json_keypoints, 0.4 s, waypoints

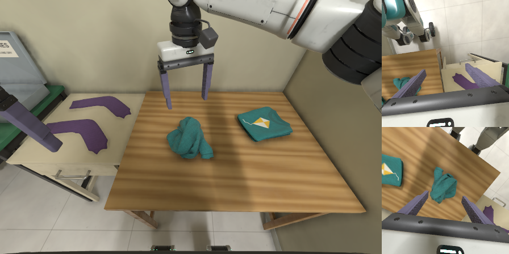R 510 12 261, 0 0 -100, -38 92 0, 109. L 317 358 292, 0 0 -100, 0 100 0, 128. Base. Head 0 49. Camera 148 0 542, 66 0 -75, 0 -100 0
{"right": {"points": [509.6, 11.4, 380.9, 534.5, -47.7, 260.8, 485.2, 71.2, 261.0]}, "left": {"points": [317.3, 358.2, 412.3, 317.3, 432.1, 292.3, 317.4, 284.1, 292.4]}, "base": [0.0, 0.0, 0.000], "head": [0.001, 0.851]}

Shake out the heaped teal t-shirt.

{"right": {"points": [512.6, -10.6, 357.6, 550.5, -56.6, 237.5, 475.3, 36.5, 237.7]}}
